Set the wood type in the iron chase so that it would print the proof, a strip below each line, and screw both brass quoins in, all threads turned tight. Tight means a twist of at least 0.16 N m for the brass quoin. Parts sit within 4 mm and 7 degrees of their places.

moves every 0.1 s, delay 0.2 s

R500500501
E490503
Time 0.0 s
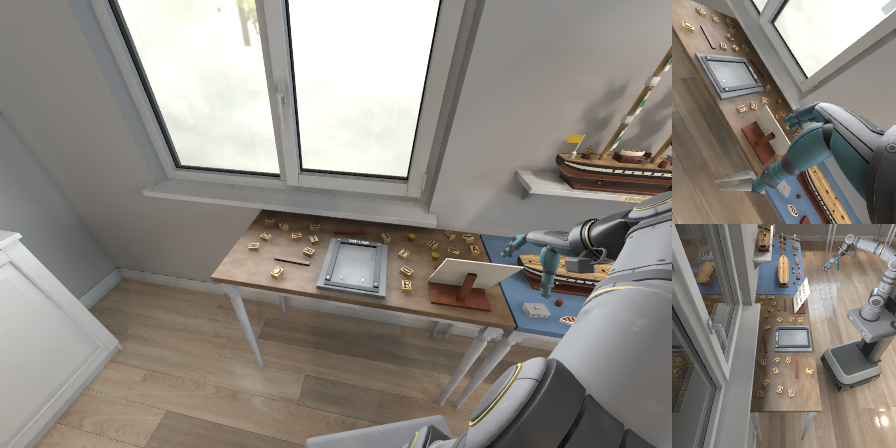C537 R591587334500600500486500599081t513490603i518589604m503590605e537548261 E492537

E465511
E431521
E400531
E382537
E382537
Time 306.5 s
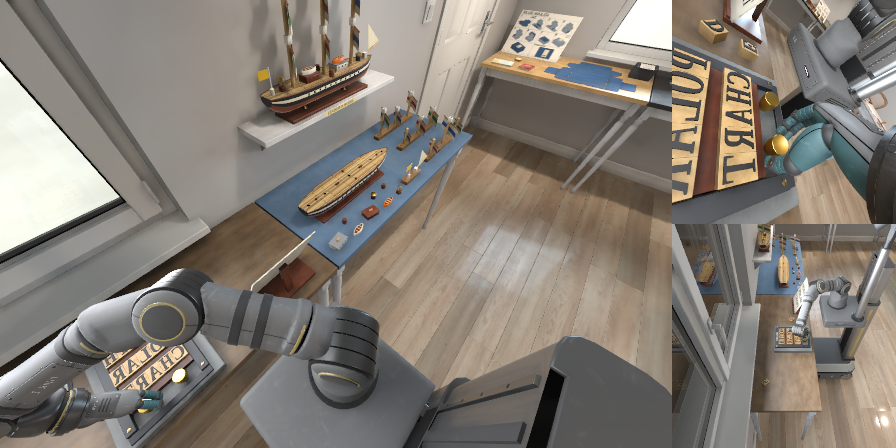C549 R403660266500600500599500513033t512516604i520562605m506562606e445587290 E452550

R501497500500426500500e513469485
R501498500501424500500
R500499501501424500500
R500499501500424500500
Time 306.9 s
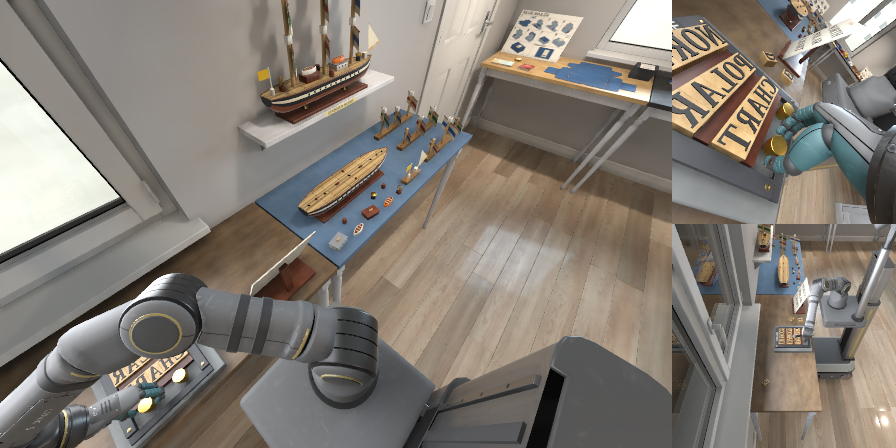C549 R403659266499600499572501569033t512516604i520562605m506562606e447582285 E452550

R500499501500424500500
R501499500500424500500
R502499500501425500500
R502499500501425500500
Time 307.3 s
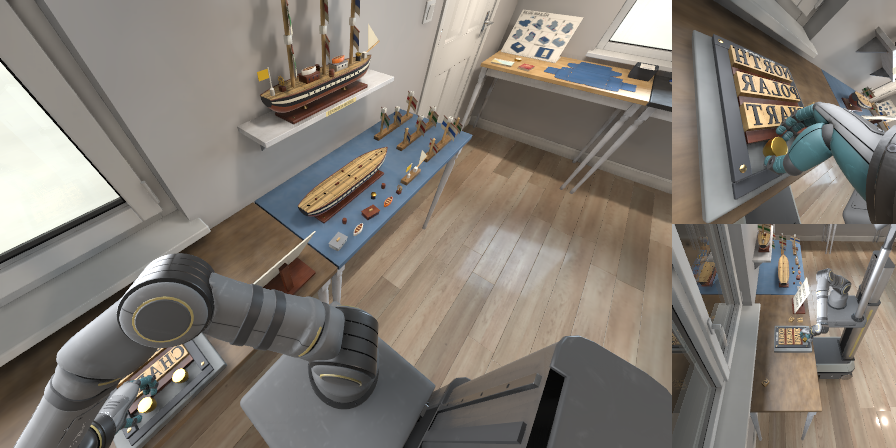C549 R402659267500600499494501600033t512516604i520562605m506562606e455569286 E452550

R502500501500425500500
R502500500500424500500
R502500501500425500500
R502500501500429500500
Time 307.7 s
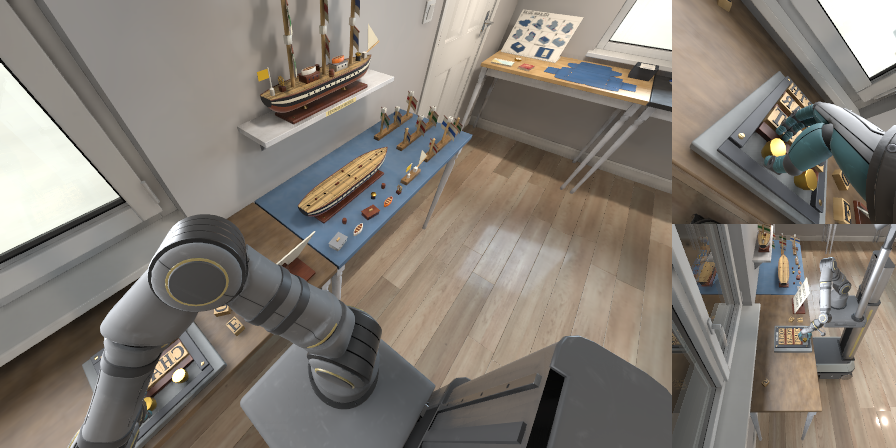C549 R402659266500600500420500560033t512516604i520562605m506562606e467558292 E452550

R502500502499435500500
R502500502499446500500
R500499502499455500500
R499499502500461500500e494505503
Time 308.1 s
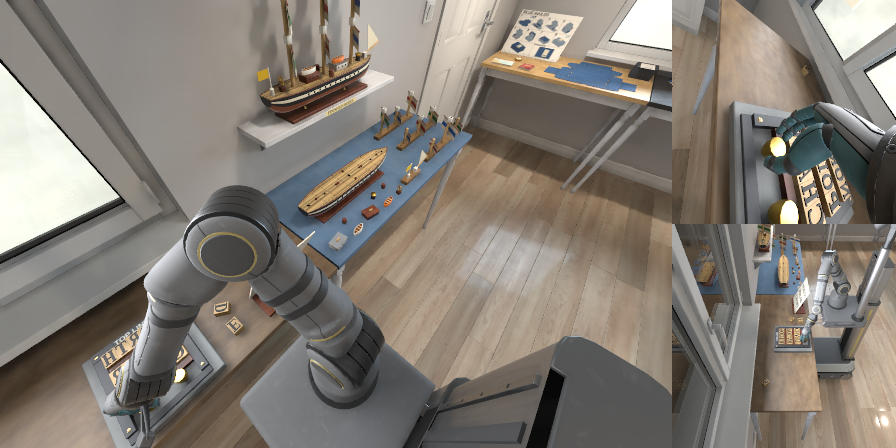C549 R402659266500600501400500491033t512516604i520562605m506562606e475554298 E452550

R499499501500464500500
R500500501500464500500
R500500501499464500500
R500500501499463499500
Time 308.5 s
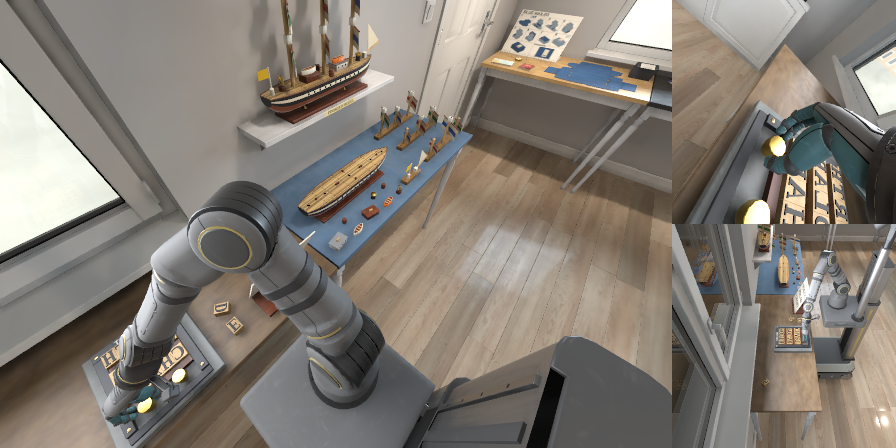C549 R403659266499600500422500437033t512516604i520562605m506562606e474556301 E452550

R500499501500460499500
R500499501500452500500
R500500501500442500500
R501500501500434500500e464534497
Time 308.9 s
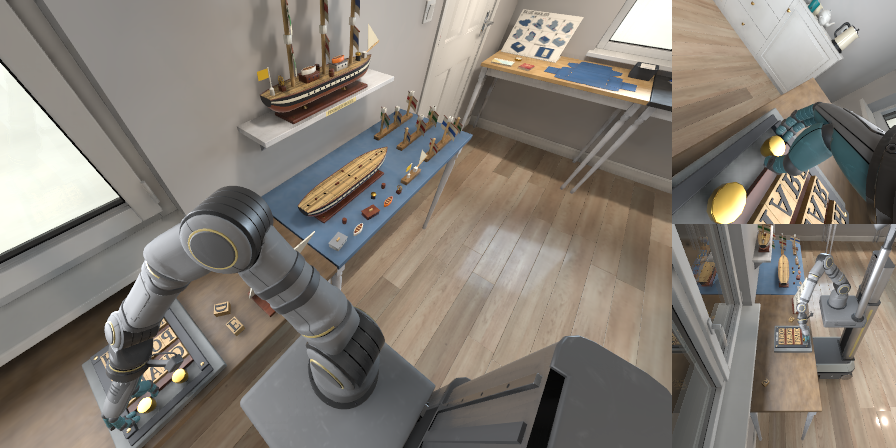C549 R403659266500600499450499413033t512516604i520562605m506562606e469560303 E452550

R501500501500428500500
R501500501501426500500
R501500501501425500500
R501500501501425500500
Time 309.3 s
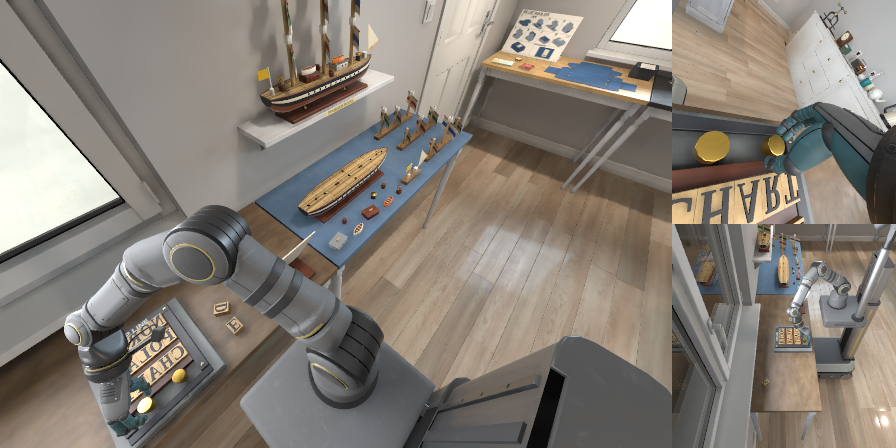C549 R403659266499600499524500403033t512516604i520562605m506562606e458570303 E452550

R501500501501425500500t500503500i500498500m500496499
R501501500501425500500t500505500i500496500m500494499
R500502500501430499500t500505500m500495500
R500501499501450499500t500504500i500496500m500501500
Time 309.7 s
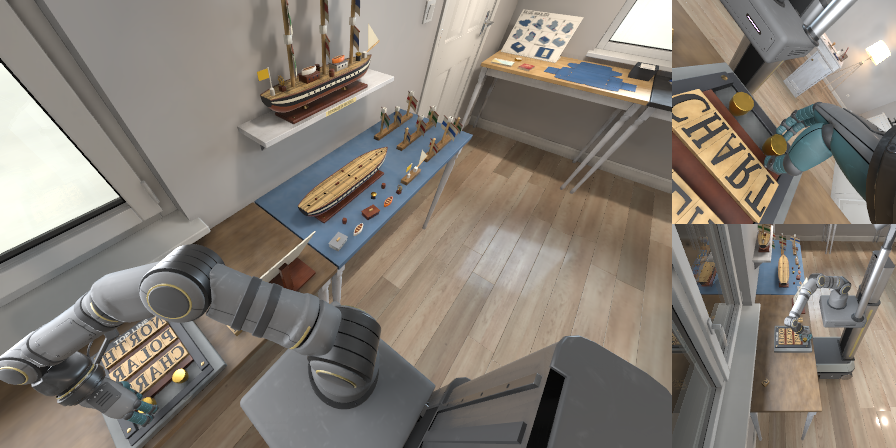C549 R403659267499600500589501455032t513517604i520562605m506561605e448582295 E452550

R500500500500479499500t500504500i500496500m500501500
R500500501500517500500t500503499i500499500m500497499
R501500501500547500500t501515495i499493498m500490497
R501500501500567500500t503524491i498488496m499486495
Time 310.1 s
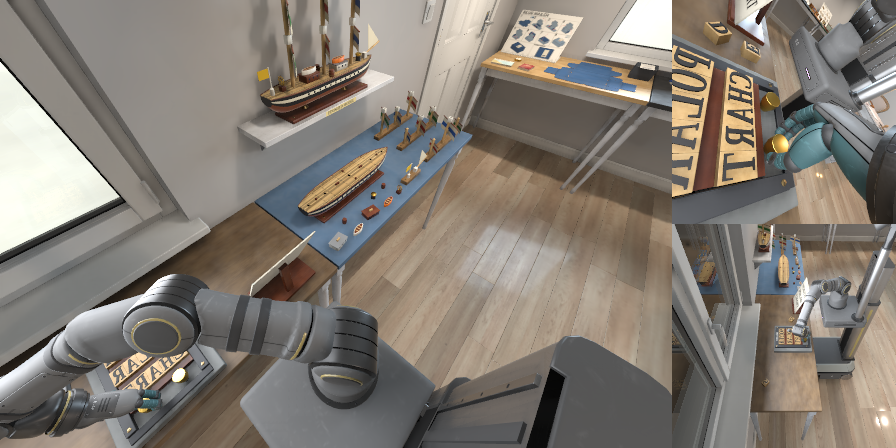C549 R403660267500600500599500516024t513522604i520558605m505560605e445586286 E452550

R501499500499574500500t504526490i498487496m499486495e515478534
R500499500499576500500t503524491
R500499500499576500500t502520493i498490497m500489496
R500499500499576500500
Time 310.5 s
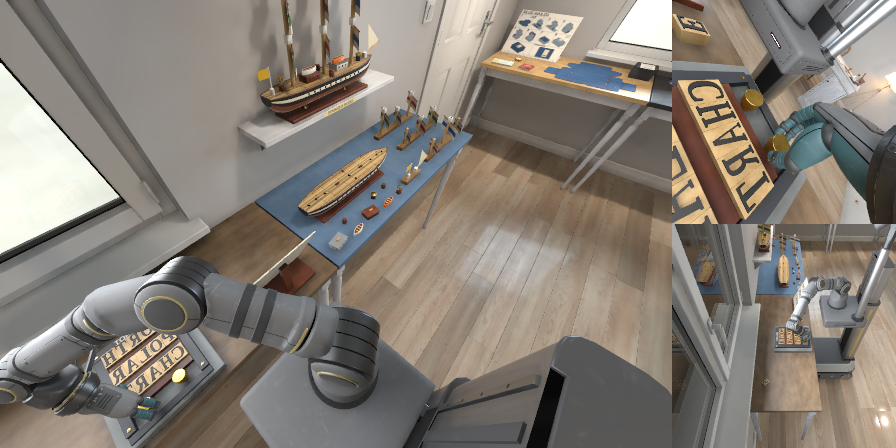C549 R403660266499600500590501456020t513524604i520556605m505557605e448583294 E452550

R500499500499576499500t500517494i499492498m500492497
R500499500499574499500
R499499500499569500500t500519494
R500499501500559500500
